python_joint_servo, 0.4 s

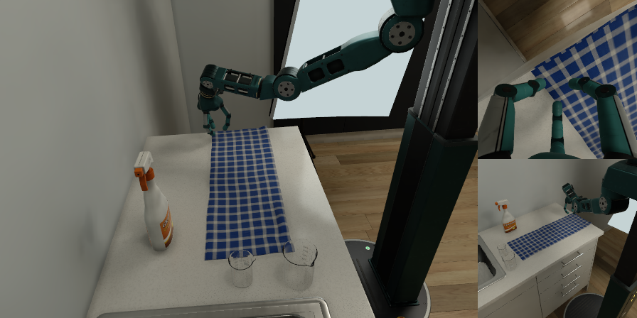R joints 20 54 46 -28 -75 -141, 609 -251 43, -14 0 -99, -50 86 7, 44, tips 0 -31 152, 26 15 153, -26 15 152. Torso joints 719. Camera 548 929 688, -1 -83 -56, -100 5 -5
arm.servo_j([0.346, 0.934, 0.801, -0.486, -1.316, -2.466])
arm.gripper.move(0.044)
arm.move_thumb(0.000, -0.031, 0.152)
arm.move_index(0.026, 0.015, 0.153)
arm.move_middle(-0.026, 0.015, 0.152)
torso.move(0.719)

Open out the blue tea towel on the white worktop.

arm.servo_j([0.358, 0.934, 0.728, -0.491, -1.247, -2.441])
arm.gripper.move(0.045)
arm.move_thumb(0.000, -0.030, 0.152)
arm.move_index(0.026, 0.016, 0.153)
arm.move_middle(-0.026, 0.016, 0.152)
